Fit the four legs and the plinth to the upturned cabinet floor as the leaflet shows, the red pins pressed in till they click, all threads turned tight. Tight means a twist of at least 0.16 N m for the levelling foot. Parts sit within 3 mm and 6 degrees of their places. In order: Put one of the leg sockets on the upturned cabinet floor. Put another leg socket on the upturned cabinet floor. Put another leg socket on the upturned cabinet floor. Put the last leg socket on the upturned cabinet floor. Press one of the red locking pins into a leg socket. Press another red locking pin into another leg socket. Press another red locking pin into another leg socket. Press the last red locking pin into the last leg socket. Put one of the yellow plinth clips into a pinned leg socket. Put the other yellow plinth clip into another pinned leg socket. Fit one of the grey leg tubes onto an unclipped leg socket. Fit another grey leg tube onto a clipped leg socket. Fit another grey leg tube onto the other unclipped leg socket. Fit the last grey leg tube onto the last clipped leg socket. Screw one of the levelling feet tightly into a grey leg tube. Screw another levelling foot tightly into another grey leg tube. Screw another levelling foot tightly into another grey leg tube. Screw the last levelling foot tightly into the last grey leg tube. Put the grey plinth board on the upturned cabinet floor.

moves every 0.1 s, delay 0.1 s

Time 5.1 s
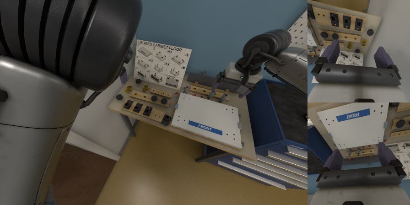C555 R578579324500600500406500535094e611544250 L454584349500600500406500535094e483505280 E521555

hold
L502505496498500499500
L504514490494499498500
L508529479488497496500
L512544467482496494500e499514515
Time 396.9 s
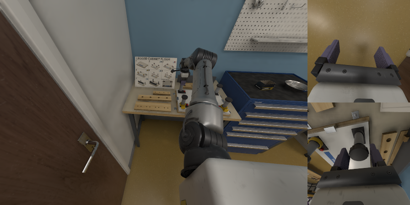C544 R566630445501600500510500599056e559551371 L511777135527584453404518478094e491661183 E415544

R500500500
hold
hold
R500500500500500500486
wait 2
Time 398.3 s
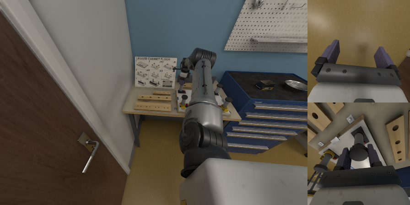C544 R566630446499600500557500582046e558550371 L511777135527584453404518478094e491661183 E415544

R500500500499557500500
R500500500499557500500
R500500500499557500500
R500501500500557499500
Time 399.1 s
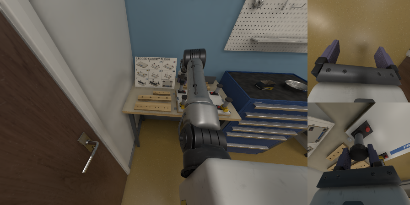C544 R566630446500600500576500435046e549550373 L511777135527584453404518478094e491661183 E415544

R500501500500557500500
R500501500499557500500
R499501500499557500500
R499501499500557500500
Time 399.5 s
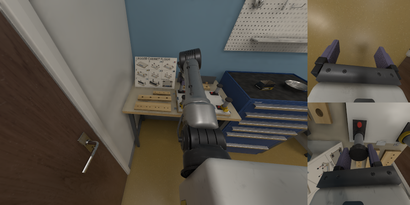C544 R566630446500600500491500400046e544552374 L511777135527584453404519478094e491661183 E415544

R499501499500557500500
R499501500500558500500
R499501500500558501500
R500501500500557501500
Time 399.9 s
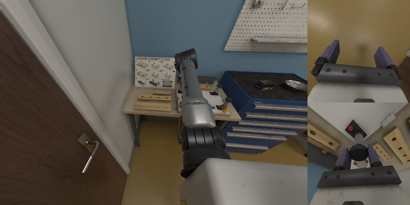C544 R566630446500600500426500432046e541552375 L511777135527584453404519478094e491661183 E415544

R500501500500557501500
R499501500500548500500
R499500500500527500500
hold
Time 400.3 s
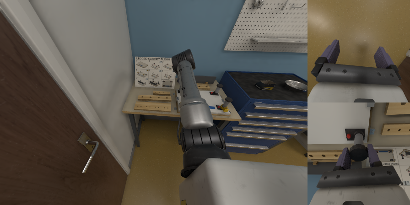C544 R566630446501600500400501499046e538554375 L511777135527584453404519478094e491661183 E415544

R500500500500501501500
hold
R499500500500500501510
hold
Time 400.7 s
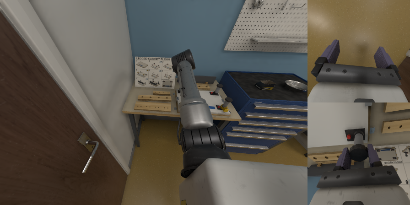C544 R566630446500600500400500502046e538554375 L511777135527584453404519478094e491661183 E415544

hold
hold
hold
hold
R501500500500491500500
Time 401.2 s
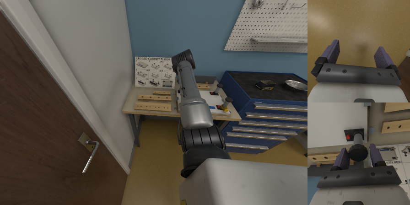C544 R566630446499600500400499502056e538554375 L511777135527584453404518478094e491661183 E415544

R500500500500468500500
R500500500500449500500
R500500500500441500500
R500500500500439500500
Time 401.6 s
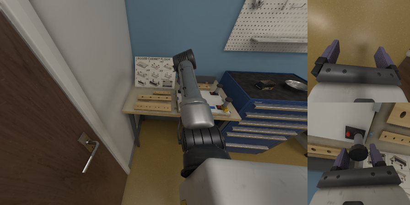C544 R566630446499600500412499452056e540553375 L511777135527584453404518478094e491661183 E415544

R500500500500439500500
R500500500500440500500
R500500500501440500500
R500500500501440501500
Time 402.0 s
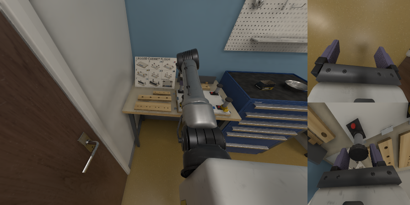C544 R566631446500600499482499402056e544551374 L511777135527584453404518478094e491661183 E415544

R500500500500440500500
R500499500500440500500
R500499500500440500500
R500500500500440500500
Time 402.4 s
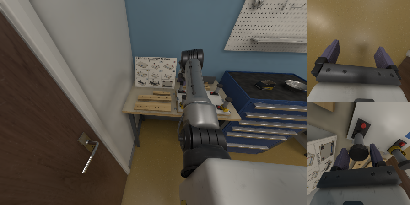C544 R566630446500600500556500417056e547551374 L511777135527584453404518478094e491661183 E415544

R500500500500440500500
R500500500501440501500
R500500500501440501500
R500500500500440500500
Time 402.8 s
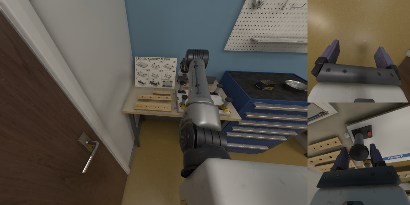C544 R566630446499600500600501491056e552550373 L511777135527584453404518478094e491661183 E415544

R500500500500440500500
R500500500500440500500
R500500500501440500500
R500500500500440500500
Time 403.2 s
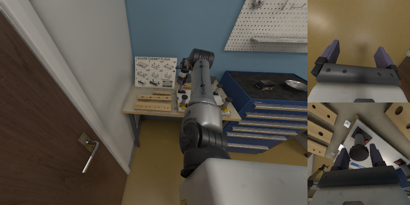C544 R566630446500600500562500579056e558551371 L511777135527584453404518478094e491661183 E415544

R500500500500440500500
R500500500500440501500e508502497
R500500500500440501500
R500500500500440500500
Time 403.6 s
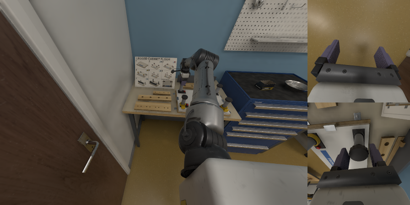C544 R566630446499600500489500599056e561552371 L511777135527584453404518478094e491661183 E415544

R500500500501440500500
R500500500501449500500
R500500500500471500500
hold
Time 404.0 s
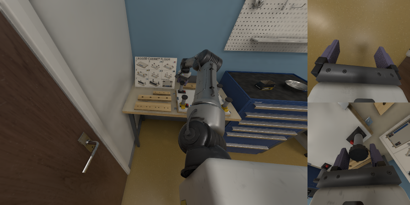C544 R566630446499600500419499559056e565553370 L511777135527584453404518478094e491661183 E415544

hold
hold
R500500500500500500486
hold
hold
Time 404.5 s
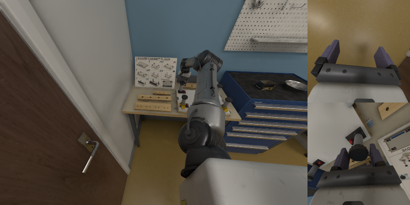C544 R566630446500600500414500552056e565554370 L511777135527584453404518478094e491661183 E415544

hold
hold
hold
R500500500500509500500
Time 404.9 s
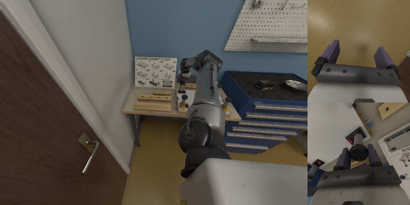C544 R566630446500600500414500552046e565554370 L511777135527584453404518478094e491661183 E415544

R500500500500532500493
R500500500500552500504
R500500500499559500500
R500500500499560500500
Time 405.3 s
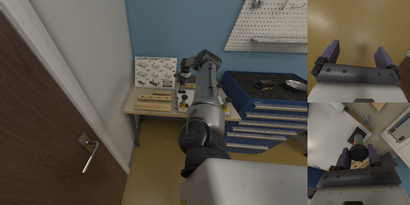C544 R566631446499600500452500588046e562552371 L511777135527584453404518478094e491661183 E415544

R500501499499560500500
R500501499500560500500
R500501499499560500500
R499501499499560500500
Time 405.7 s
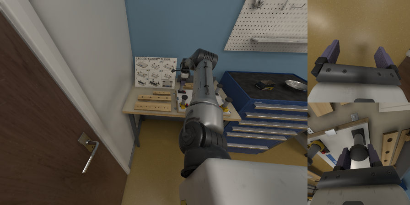C544 R566631446499600500527500596046e559551371 L511777135527584454404518478094e491661183 E415544

R499501499499560500500
R499501499499561500500
R499501499499560500500
R499501499499560500500
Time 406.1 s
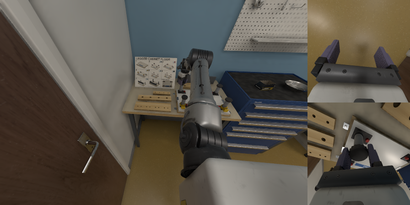C544 R566631446500600500595500530046e553550372 L511777135527584454404519478094e491661183 E415544

R499501499499561501500
R499501499500560501500
R499501500500560500500
R499501500499560500500
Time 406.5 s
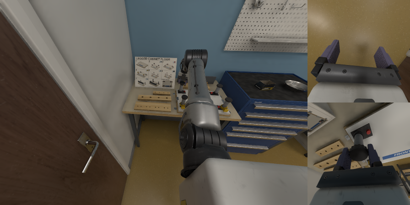C544 R566631445500600500589500454046e549550373 L511777135527584453404519478094e491661183 E415544

R499501500500560501500
R499501500500560501500
R499501500500560500500
R499501500500560500500
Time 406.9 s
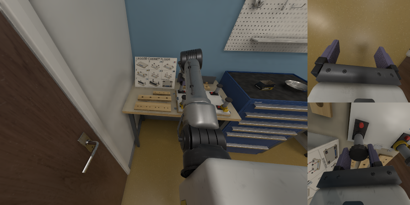C544 R566631445500600500521500402046e545552374 L511777135527584453404519478094e491661183 E415544

R499501500500561500500
R500501500500561500500
R500501500500560500500
R500501500500560500500
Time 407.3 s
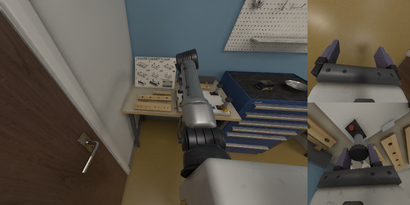C544 R566631445500600500437499422046e541553375 L511777135527584453404519478094e491661183 E415544

R500501500500560500500
R500501500500551500500
R500500500500529500500
hold
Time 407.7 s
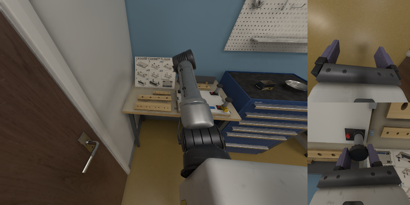C544 R566631445499600500400499494046e538554375 L511777135527584453404518478094e491661183 E415544

hold
R500500500500500500510
hold
hold
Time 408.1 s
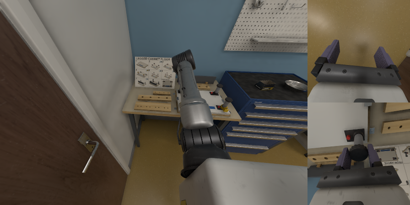C544 R566631445499600500400499502046e538554375 L511777135527584453404518478094e491661183 E415544

hold
R500500500500498500500
R500500500500480500500
R500500500500457500500
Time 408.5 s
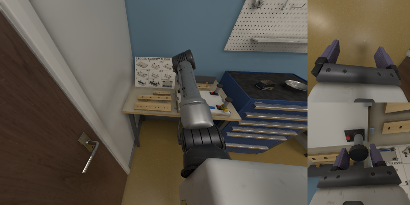C544 R566631445499600500400499498056e538554375 L511777135527584453404518478094e491661183 E415544

R500500500500443500500
R500500500500440500500
R500500500500440500500
R500500500500440500500
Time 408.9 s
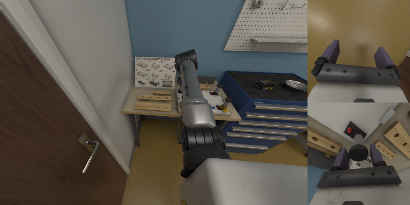C544 R566631445499600499441499419056e542553375 L511777135527584453404518478094e491661183 E415544

R500500500500440500500
R500500500501440500500
R500500500501440500500
R500500500500440500500
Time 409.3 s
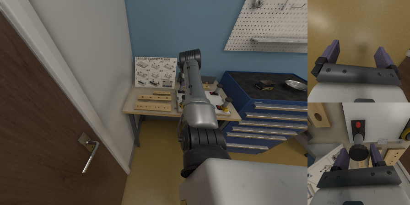C544 R566632445500600500526500403056e546551374 L511777135527584453404518478094e491661183 E415544

R500500500500440500500
R500500500500439500500
R500500500500439500500
R500500500500440500500
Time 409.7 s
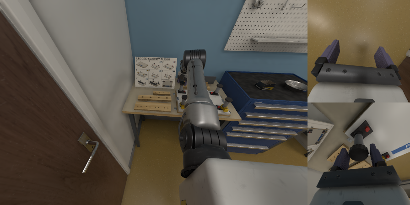C544 R566632445500600500591500459056e550551373 L511777135527584453404518478094e491661183 E415544

R500500500500440500500
R500500500500440501500e507500498
R500500500500440501500
R500500500500440500500
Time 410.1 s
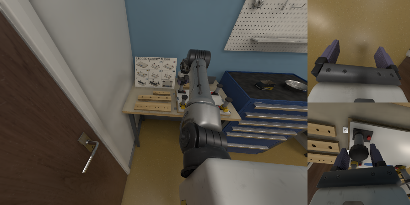C544 R566632445500600500590501544056e554551373 L511777135527584453404518478094e491661183 E415544

R500500500500440500500
R500500500500440500500
R500499500500440500500
R500500500500440500500
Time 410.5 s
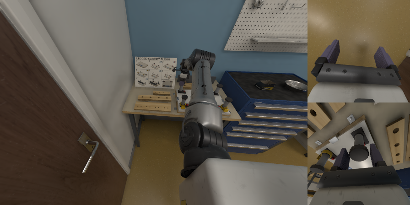C544 R566631445500600500522500597056e558551372 L511777135527584453404518478094e491661183 E415544

R500500500500440501500
R500500500500439501500
R500500500500440500500
R500500500500442500500
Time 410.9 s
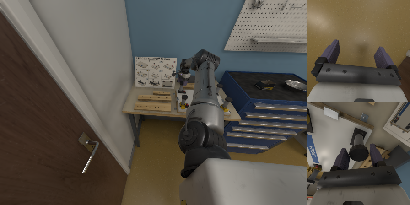C544 R566631445500600500447500585056e562553371 L511777135527584453404518478094e491661183 E415544

R500500500500460500500
R500500500500483500500
R500500500
hold
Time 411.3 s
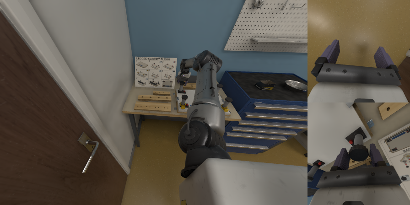C544 R566631445500600500414500552056e565554370 L511777135527584453404518478094e491661183 E415544

R500500500500500500486
hold
hold
hold
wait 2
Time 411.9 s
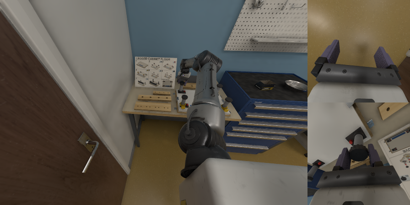C544 R566631445500600500414500552047e565554370 L511777135527584453404518478094e491661183 E415544

R500500500500502500500
R500500500500520500500
R500500500500543500493
R500500500500557500504
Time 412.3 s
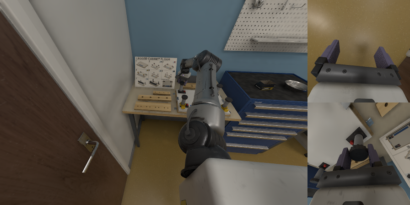C544 R566631445500600500434500575046e564553370 L511777135527584453404519478094e491661183 E415544

R500500500500560500500
R500500500500560500500
R500500500499560500500
R500500500499560500500
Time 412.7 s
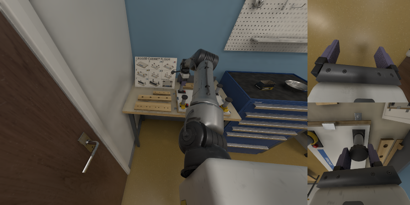C544 R566632446500600500505500600046e560552371 L511777135527584453404518478094e491661183 E415544

R500501499499560500500
R500501499500560499500
R500500499500560499500
R500500499499561500500
